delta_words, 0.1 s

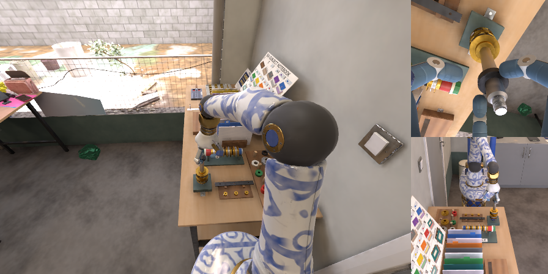R -2 538 459, -8 100 0, -100 -8 3, 45, tips 0 -29 131, 30 15 134, -23 14 132. Base. Camera 735, 0 68 74, 100 0 0

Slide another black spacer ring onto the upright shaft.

R right 1 down 14 away 2 tipleft 9 close 3t500499500i493498498m498501500 B500500500
